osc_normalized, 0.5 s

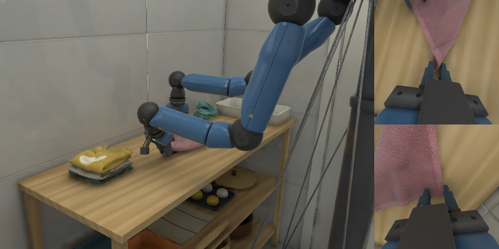R 604 -20 29, -2 3 -100, 83 56 0, 35. L 512 170 27, 14 -58 -80, -98 0 -17, 18. Base. Camera -243 1119 526, 54 -78 -31, -82 -58 2

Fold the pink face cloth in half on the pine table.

[0.000, 0.000, 0.000, 0.000, 0.000, 0.000, 0.25, -0.002, -0.004, 0.000, 0.000, 0.000, 0.000, 0.92, 0.000, 0.000, 0.000]
